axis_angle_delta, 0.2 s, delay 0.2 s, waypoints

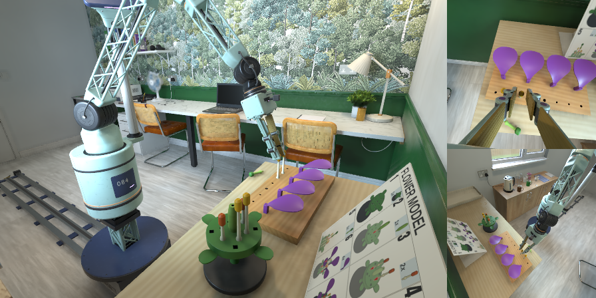R 834 259 137, 41 -2 -91, -4 -100 0, 28. Camera 1132 -546 493, -53 76 -37, 83 56 -4

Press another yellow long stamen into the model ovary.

position: 0.3 -0.1 -1.2; rotation: 0.42 -0.90 -0.16 0.2
